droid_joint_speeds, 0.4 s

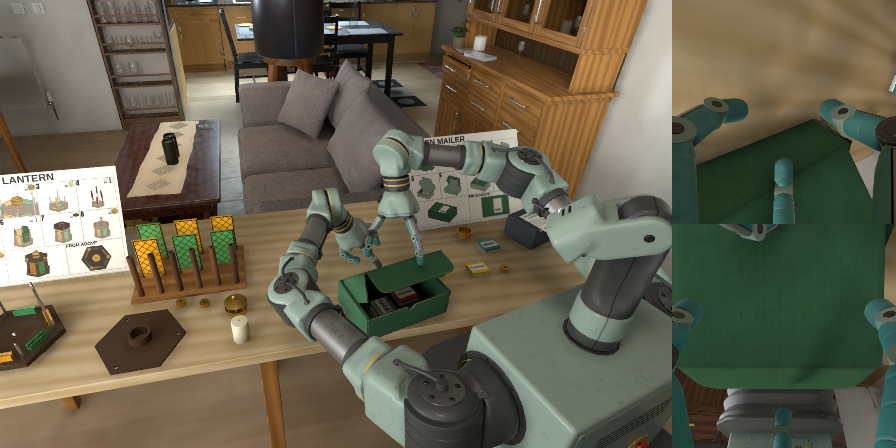R joints 107 8 -94 70 -103 127 -42, 482 -7 990, -30 0 -95, -47 -87 15, 142, tips 0 -79 147, 69 39 147, -69 39 147. L joints 78 16 -66 63 -114 95 -46, 621 -5 876, 0 -56 -83, 50 -72 48, 68, tips 0 42 147, 36 -21 147, -36 -21 147. Torso joints 262. Base. Camera -181 480 1605, 75 -35 -56, -42 -91 1

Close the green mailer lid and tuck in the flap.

[-0.08, -0.01, -0.02, 0.01, 0.01, -0.02, 0.02, 0.00, 0.000, -0.008, 0.000, 0.005, 0.005, 0.000, -0.005, 0.005, 0.000, 0.00, 0.00, 0.00, 0.00, 0.00, 0.00, 0.00, 0.52, 0.000, 0.000, 0.000, 0.000, 0.000, 0.000, 0.000, 0.000, 0.000, 0.000, 0.000, 0.000, 0.000]
